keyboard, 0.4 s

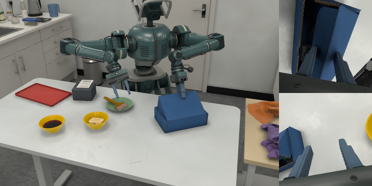R -94 653 1249, 31 71 -63, -95 29 -14, 52. L 209 682 1276, 13 87 -47, 25 -49 -83, 34. Base. Camera 811, -1 46 89, 100 2 0

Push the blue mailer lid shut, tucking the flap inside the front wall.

R> a46 r1 w21 i2 e8 l12 L> d1 f22 w8 k12 q1 l3 x2
